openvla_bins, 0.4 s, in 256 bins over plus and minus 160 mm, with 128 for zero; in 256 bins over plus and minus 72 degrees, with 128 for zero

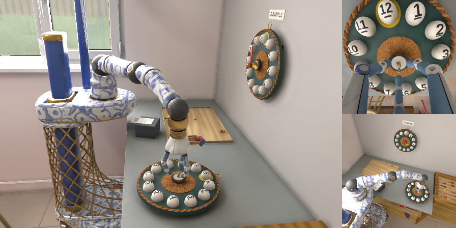R 27 214 989, 1 92 39, -39 36 -85, 39, tips 0 -28 147, 24 14 147, -24 13 146. Base. Camera 660, 3 -92 -38

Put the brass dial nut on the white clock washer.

145 81 152 128 128 128 71 128 128 128 128 128 128 128 128 128 128 128 128
